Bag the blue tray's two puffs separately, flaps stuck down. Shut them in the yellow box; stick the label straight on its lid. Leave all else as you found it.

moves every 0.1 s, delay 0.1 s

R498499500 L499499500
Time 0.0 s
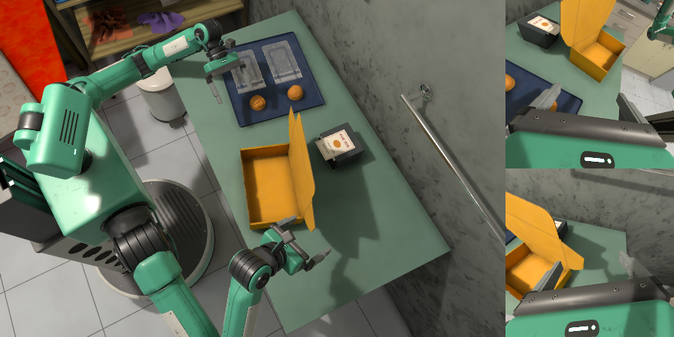C569 R538730291571553546565475429110e480769206 L486758410540554426418485444110e392785464

R498497500 L499497500
R499492500e500492500 L499492500e500493500
R499485500e500485500 L498485500e500486500
R498478500e501478500 L498479500e500480500
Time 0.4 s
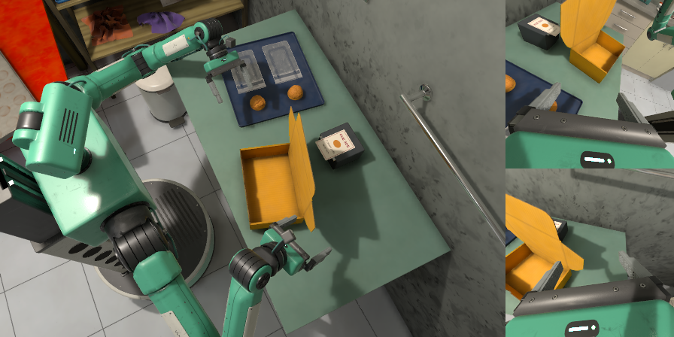C569 R538727291571553546565475428110e480767206 L486755410540555426418485444110e393784464

R498474501e502474499 L498475501e502478500
R499472501e503472499 L499472501e503476500
R499475500e501475499 L499475500e502477500
R498477500e500478500 L499478500e500479500
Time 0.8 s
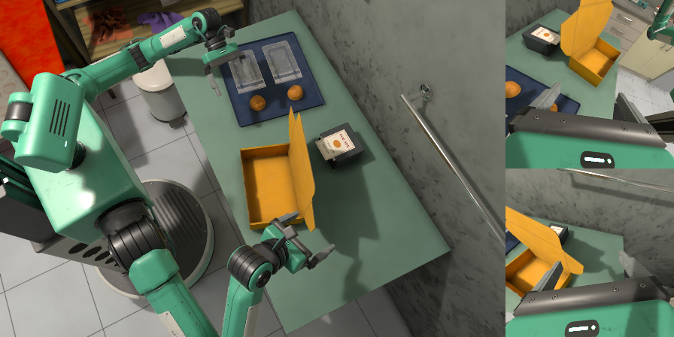C569 R538717292571553546565475429110e481757206 L486745410540554426418485444110e393775464

R498478500e500479500 L498479500e499479500
R498478500e500479500 L498479500e500479500
R498479500e500479500 L499479500e500480499
R499478500e500478500 L499478500e501479499
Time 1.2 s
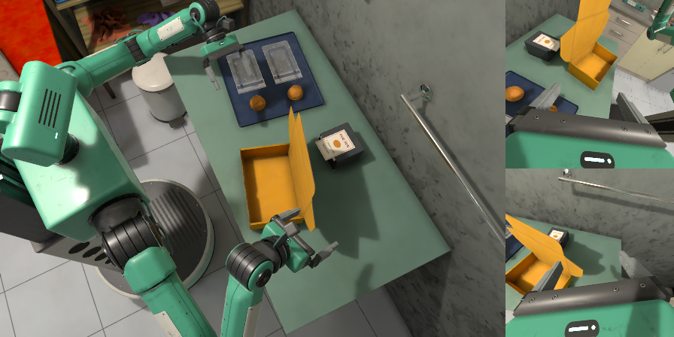C569 R538708291571553546565475429110e481748206 L486736410540555426418485444110e393766464

R499477500e500477499 L499478500e500479500
R498478500e500478499 L498479500e500480500
R498480501e500480500 L498480501e500481499
R498481501e499481500 L498481501e499481499
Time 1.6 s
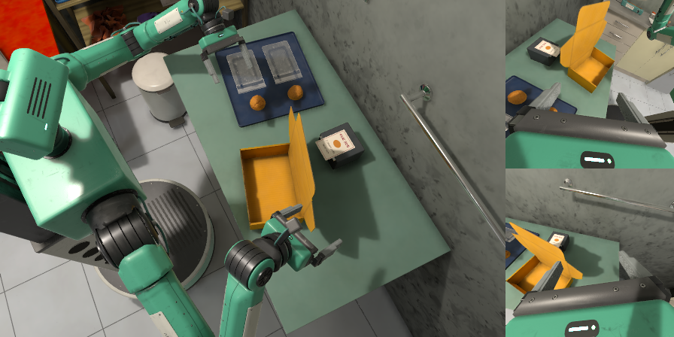C569 R538699291571553546565475429110e481739206 L486727410540555426418485444110e393757464

R499484500e497484500 L499484500e498482499
R498490500e498490500 L499491500e498489499
hold
hold
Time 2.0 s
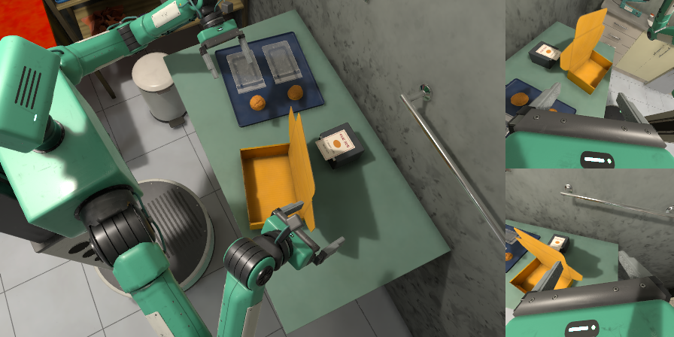C569 R538694291571553546565475429110e480733206 L486722410540555426418485444110e392750464

hold
hold
L498498500
B500503499
B502512496
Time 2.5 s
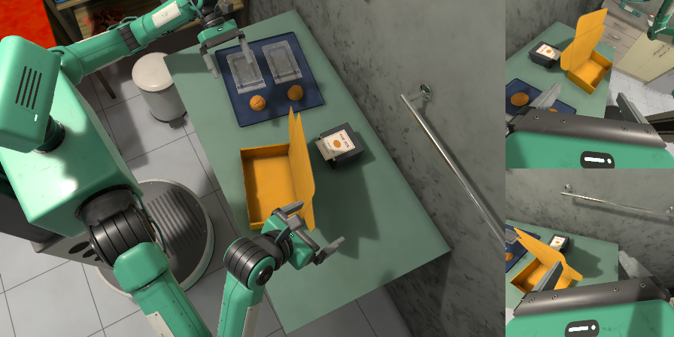C569 R538694292571553546565475428110e480733206 L486722410540555426418485444110e392750464

R498498501 B504524491
B506537485
B507548481
B508557479
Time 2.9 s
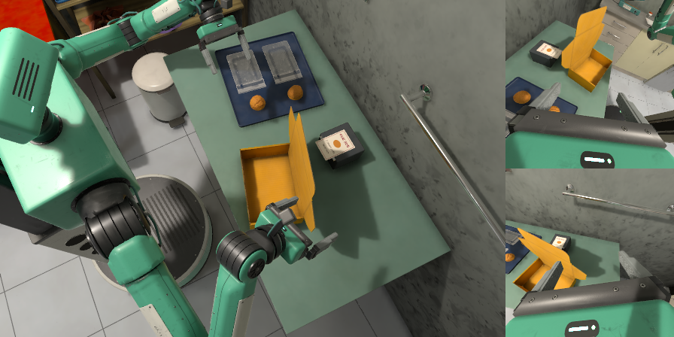C569 R532694297572553544563475426110e469733215 L484722417538555425417485447110e391750477

B509562477
B510564475
B511564475
B510561476
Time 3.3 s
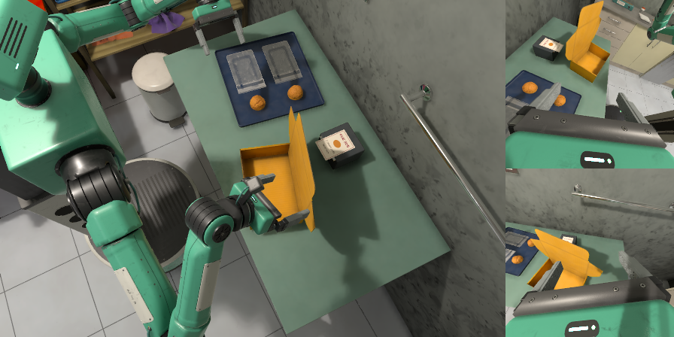C569 R519694309575553539558475423110e454733229 L479722432533554423414485452110e390750494

B509556479
B507547482
B506537486
B504525490
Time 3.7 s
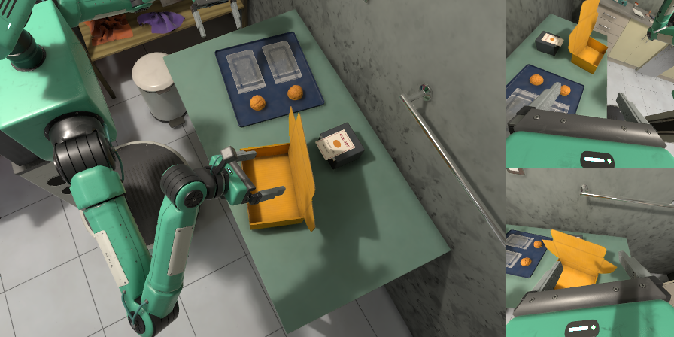C569 R507694323578553534553475419110e436733248 L475722449528554421411485458110e391750518

B502512495
hold
hold
hold
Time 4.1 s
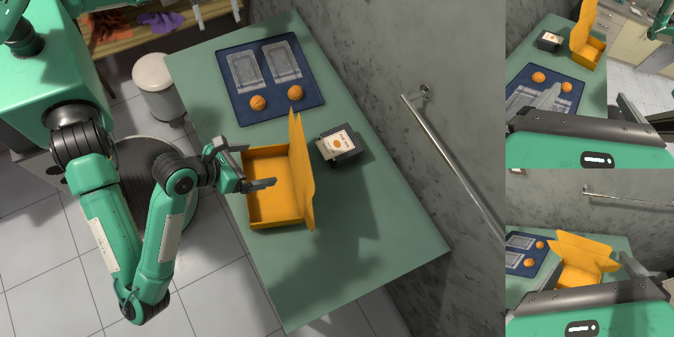C569 R505694325578553533552475418110e434733251 L475722451527554421410485459110e392750520

hold
hold
L498499501
L498498498499500500500
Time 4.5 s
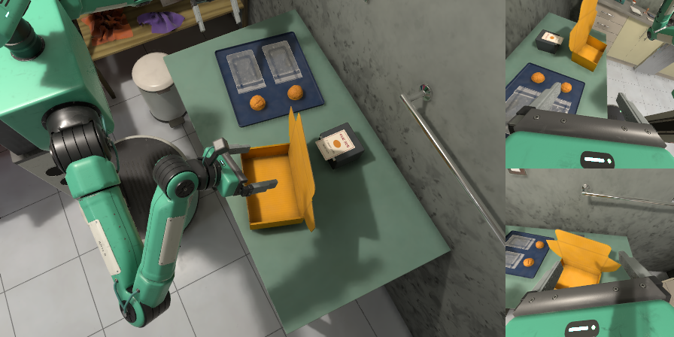C569 R505694325578553533552475418110e434733251 L475722451527554421410485459110e392750520

L498495495497501499500e500500500
L498491491495502498500e500499501
L498487488492503497500e501498501
L497483485489503497500e501499500
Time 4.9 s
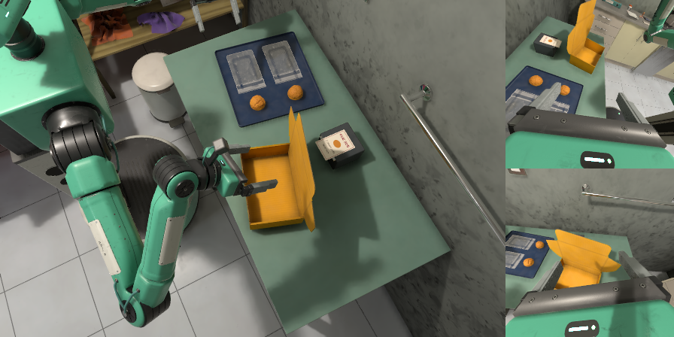C569 R505694325578553533552475418110e434733251 L474720449526551418409484461110e392750520

L497479483487504496500e500498501
L496474481484504496500e500498501
L496470480481503496500e500498502
L496467480479503497500e500498502
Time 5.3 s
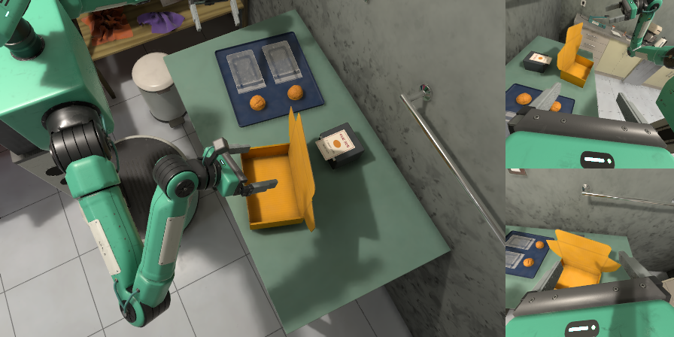C569 R505694325578553533552475418110e434733251 L474710440524530408406482470110e392748521

L498463483477502498500e501497502
L500460486475500499500e500497501
L502458491474498501500e500497502
L506458496472497503500e500497502
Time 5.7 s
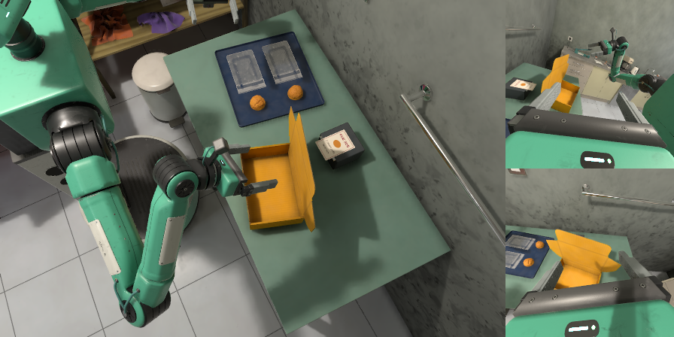C569 R505694325578553533552475418110e434733251 L473697434522502403405476478110e392747522

L512461501472495506500e500497502
L518465507472492510500e500497502
L524472513472489513500e499497502
L530483517474487517500e499497502
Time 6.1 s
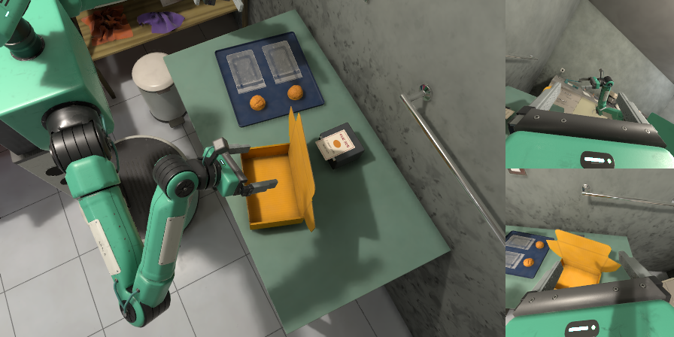C569 R505694325578553533552475418110e434733251 L479681434531467411410460484110e392745523

L536495521476486520500e500497502
L540509523479485524500e500497502
L542524523482484529500
L540539521486484532500e500495503
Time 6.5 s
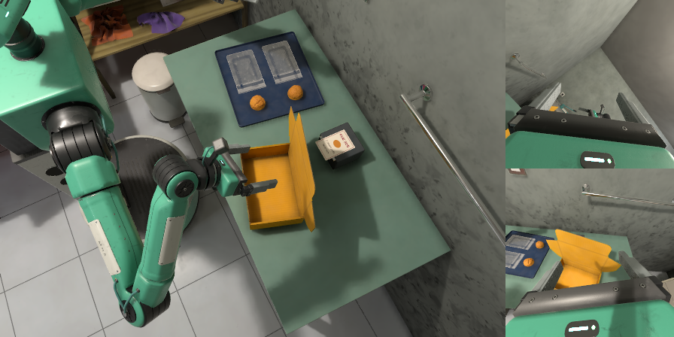C569 R505694325578553533552475418110e434733251 L497680443563454437433427487110e391743525

L535554518490484535500e500496503
L528568516494486538500e500495503
L518577514498487539500e499496503
L507582513501489539500e500495503
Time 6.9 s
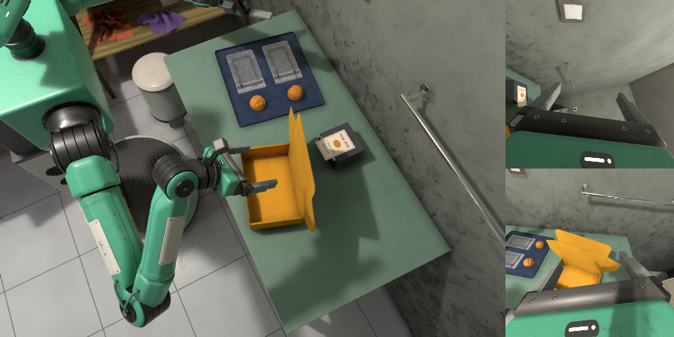C569 R505694325578553533552475418110e434733251 L510701449588482456475404488110e391742526

L497583513504491539500e501496502
L490580516508492538500e502496501
L484574519510493536500e504497499
L480566522511495534500e504499498
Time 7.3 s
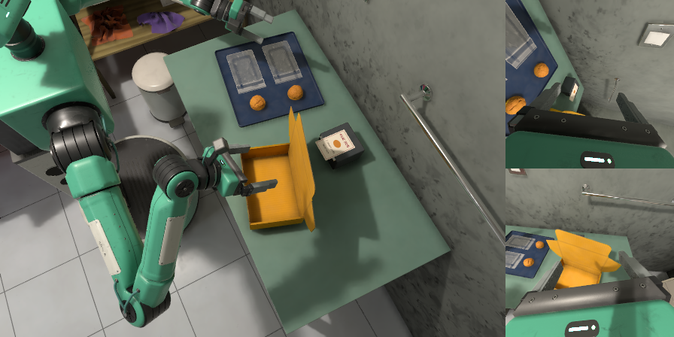C569 R505694325578553533552475418110e434733251 L510736455589535470532407483110e391741527

L477557526512496531500e504501497
L475549527513498529500e505501496
L473542526512499528500e506502495
L471535523510500526500e506501495
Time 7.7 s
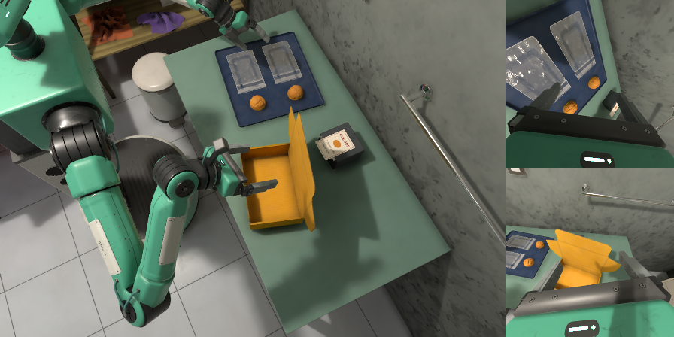C569 R505694325578553533552475418110e434733251 L501761465564575484570434472110e392741526

L470528521509501524500e505501496
L470522518507502523500e505501496
L471517515505503521500e505501496
L473513512504503519500e504501497
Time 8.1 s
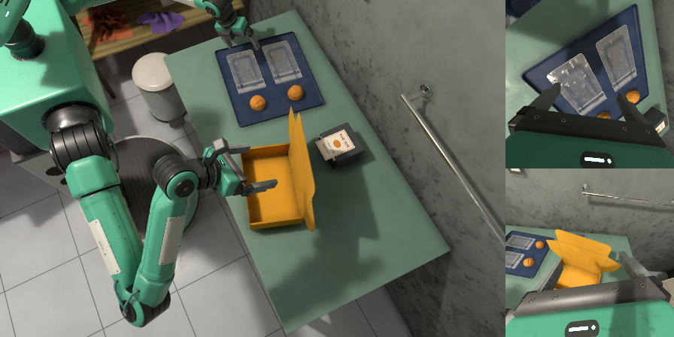C569 R505694325578553533552475418110e434733251 L489774474533594494587467464110e394741524

L476510511504503516500e504501497
L480507509503503513500e504501497
L483504507502503511500e503501497
L486502505501502508500
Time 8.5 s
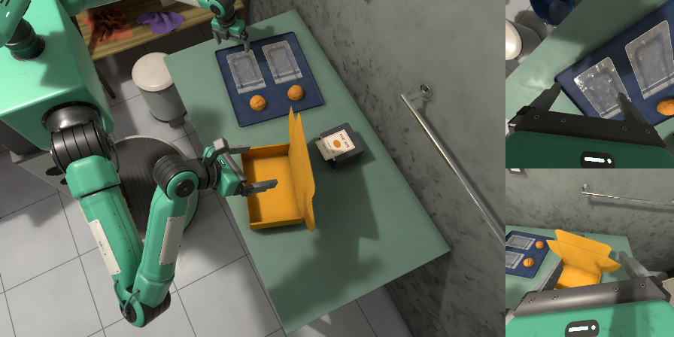C569 R505694325578553533552475418110e434733251 L479779478507600499590493458110e395742523

L491501503501501506500
L495501502501501503500
hold
hold
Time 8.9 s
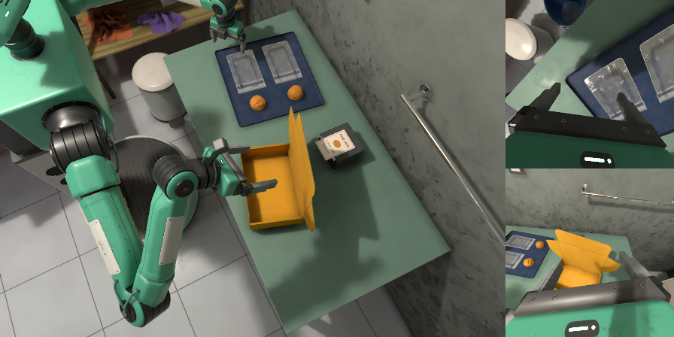C569 R505694325578553533552475418110e434733251 L476780479500600500590500456110e395742523

hold
hold
hold
L498498500
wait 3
L499499501
R499499501
R499501504500499500500
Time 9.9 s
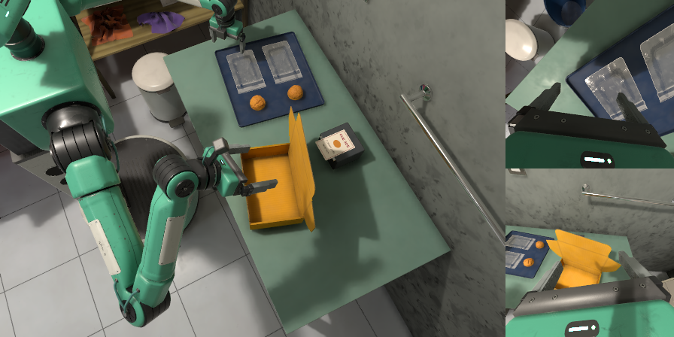C569 R505694325578553533552475418110e434733251 L476779479500600500590500456110e395742523

R500502507501498500500
R501504510501497501500e505502503
R501506514501497501500e507503504
R502508517501496501500e508503505
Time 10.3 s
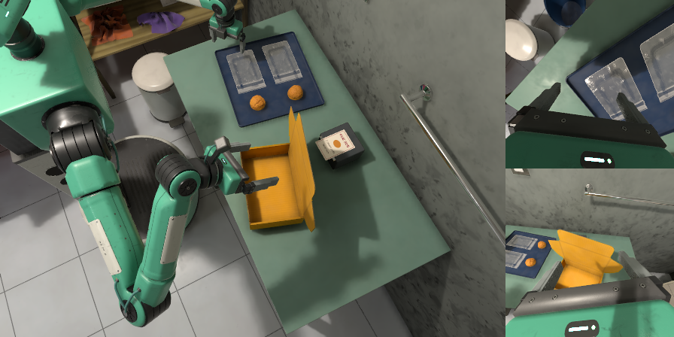C569 R506696327577553536554476419110e434734251 L476779479500600500590500456110e395742523

R502509520501495501500e508503505
R502510523502494501500e509503507
R501511527502493501500e510503507
R500512530502492502500e511503507
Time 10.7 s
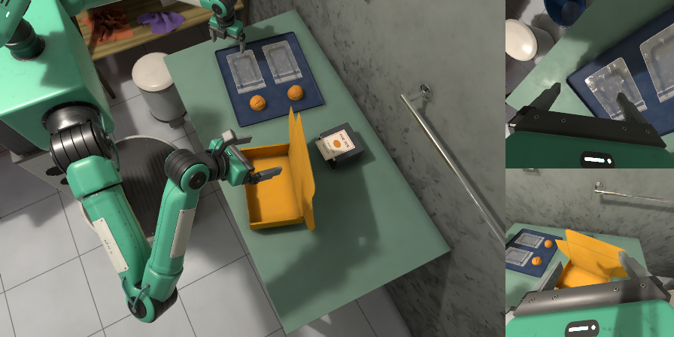C569 R507700336573554542560479423110e438735253 L476779480500600500590500456110e395742523

R500514533502491502500e512503508
R499515536502490502500e514504510
R497516539502490502500e515504511
R494516541502490502500e516503511
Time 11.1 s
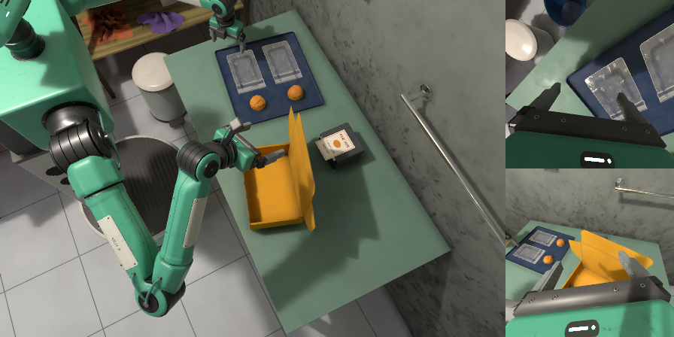C569 R508706349565555552570483431110e443737257 L476779479500600500590500456110e395742523

R492517543502489502500e516502512
R490517544502488502500e517502513
R488517545502488502500e518501513
R485519545501488502500e519500514
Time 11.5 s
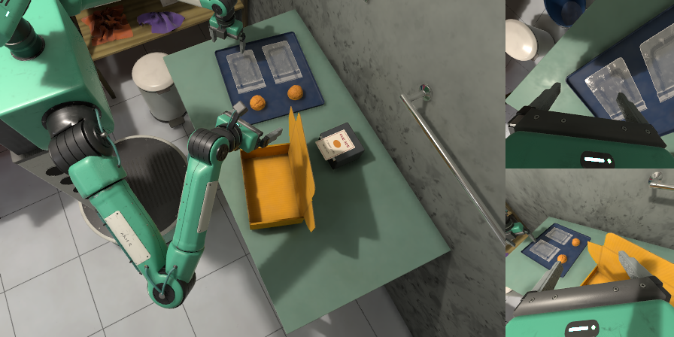C569 R506714367555555563580487442110e449737262 L476779480500600500590500456110e395741523

R482519545501487502500e518500514
R479519545501487502500e519497515
R477520543501487502500e518496514
R476521540500487502500e518496515
